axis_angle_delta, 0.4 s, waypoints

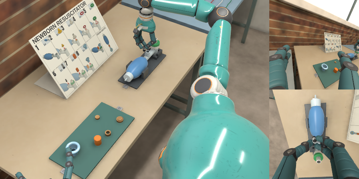R 419 -534 972, 0 -1 -100, 98 -21 0, 3, tips 0 -11 145, 12 12 147, -12 7 146. L 467 215 1073, 77 -64 -7, -62 -77 15, 126, tips 0 75 145, 12 -74 147, -12 -74 147. Base. Camera 52 631 1919, 24 -66 -71, -94 -34 1

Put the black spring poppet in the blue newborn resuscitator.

right position: 0.0 -5.6 -2.0; rotation: -0.93 -0.27 0.23 0.4; gripper: 0.0; thumb: 0.0 0.2 -0.1; index: 0.0 -0.4 -0.1; middle: 0.0 0.0 0.0
left position: 0.0 0.0 0.0
